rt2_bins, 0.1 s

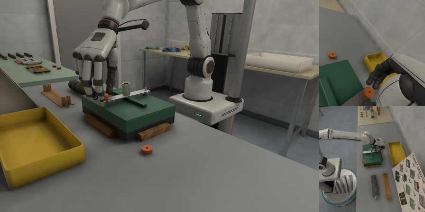R 691 93 939, 0 -1 -100, 87 49 0, 42, tips 21 34 177, 34 98 178, 9 98 178, -14 57 94, -31 56 84. Camera 1016 686 1145, -65 -67 -35, -73 68 4

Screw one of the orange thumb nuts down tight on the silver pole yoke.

0 128 128 128 128 128 151 175 128 128 128 128 128 128 128 128 128 128 128 128 128 128 128
